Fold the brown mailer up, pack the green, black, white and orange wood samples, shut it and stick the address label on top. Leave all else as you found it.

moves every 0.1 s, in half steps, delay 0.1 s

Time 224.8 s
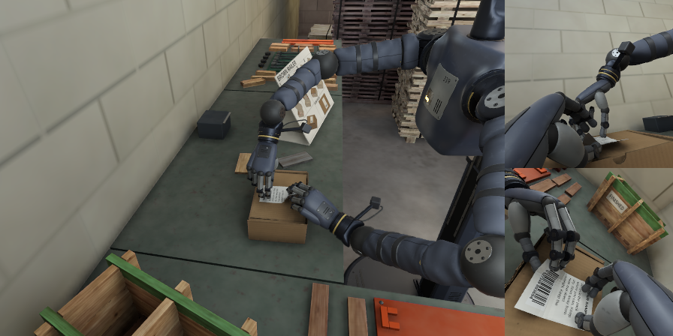C535 R507655439500600500468500405031t515524625i524570625m506569625r490540566l478539560e558594527 L527652429449538578557582497022t515472624i524436625m506435625r490459565l479461559e591611333

L524506466r500500501
Rt497498499m500503501 L527504461
R498514504 L537496455
R497514503 L548486448t498506500
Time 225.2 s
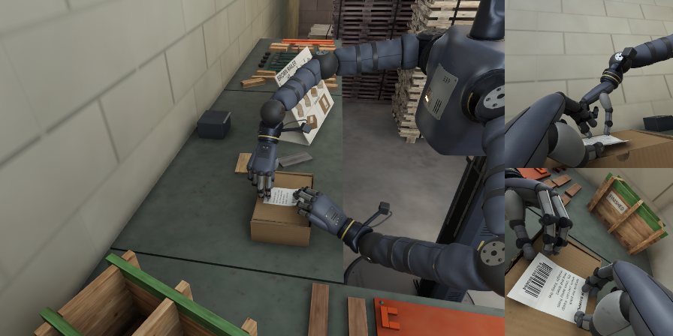C535 R507655439500600499468499405031t517525624i524570625m506570625r490540566l478539560e558594527 L532652423449538578557582497025t518475625i524436625m506435625r490459566l479461559e595608329

R498512504t496498500e499496498 L557482462t498502500
L564480476500500500500t498494500
Rt499501500i500499500m500499500 L568478484t498492499
Rt500506499i500497499m500497499r500500498l501500498 L565482489t499500499i500494500m500494500
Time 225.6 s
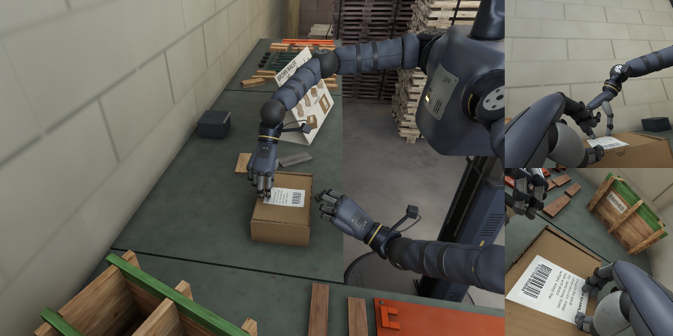C535 R507655439500600499468499405031t515524624i524570625m506570625r490540566l478539560e557593527 L546648415449538577557582497025t516476625i524436625m506435625r490459566l479461559e605600323

R498500504r500500497 L537490494t499511499i500485500m500485500
R505490503l501500497 L510496499t500519500i500480500m500480500
R536486493t500504500i500498500m500498500r500500497 Lt500515500
R565492486t500495501i500503501m500503501r500500502l500500502
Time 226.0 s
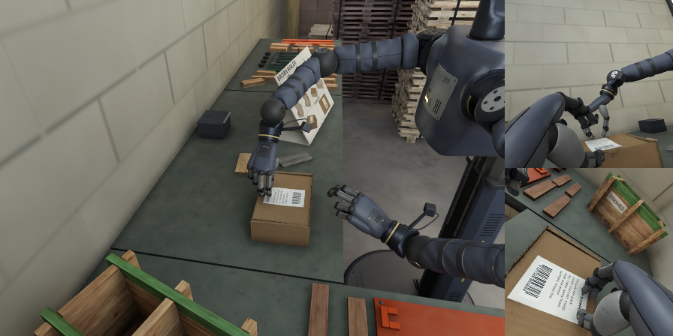C535 R508654439500600500468500405023t515529623i524567624m506567624r490540563l479539557e557593527 L552646414449538577557582497053t515487624i524419626m506419626r490459566l479461559e610596321

R550502491m500503501r500500502l500500502
R519510494
R502518499r500500501l500500501
R497518500r500500501 L497502500
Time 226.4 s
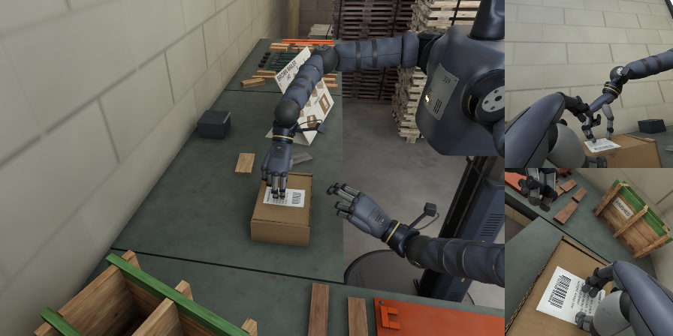C535 R517654437500600500468500405030t515525624i524569625m506570625r490540565l479539559e558591530 L553645414449538577557582497062t515492624i524415625m506415625r490459566l479461559e609596321

R500512503
R500510503
R500498503t499500501m500501501
R504488502
